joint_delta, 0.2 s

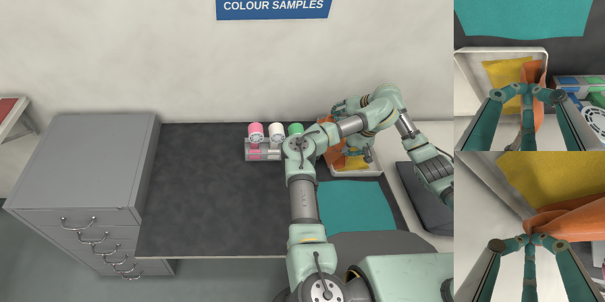R joints 70 8 -34 55 73 -92 -66, 764 -80 102, 51 35 -79, -49 87 7, 2, tips 0 -8 146, 8 6 148, -6 5 147. L joints 89 0 -81 73 -146 120 149, 562 -64 100, 19 3 -98, -47 88 -6, 0, tips 0 5 147, 8 -7 147, -3 -5 145. Torso joints 249. Base. Camera -50 390 892, 63 -1 -78, -4 -100 -2

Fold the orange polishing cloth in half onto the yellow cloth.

R488526499494502494475512t500518490i476485483m522486483 L459469529461499454512515t500481489i478515484m518513486 B500500500
